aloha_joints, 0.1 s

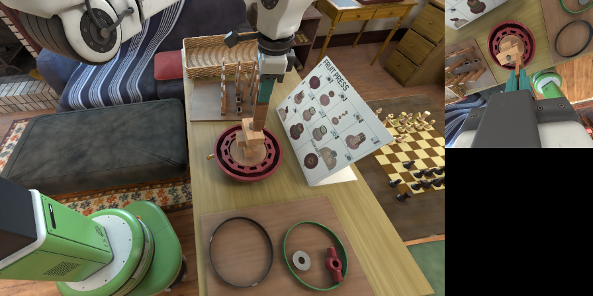R joints -29 89 83 120 -93 -97 -54, 641 -177 364, 1 1 -100, -61 -79 -1, 8. Torso joints 549. Base. Camera 330 -452 705, 32 48 -82, 82 -57 -1
[-0.504, 1.559, 1.446, 2.093, -1.617, -1.694, -0.934, 0.08, 0.549, 0.000, 0.000, 0.000]

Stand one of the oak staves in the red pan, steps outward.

[-0.424, 1.519, 1.497, 2.094, -1.560, -1.661, -1.189, 0.00, 0.549, 0.000, 0.000, 0.000]
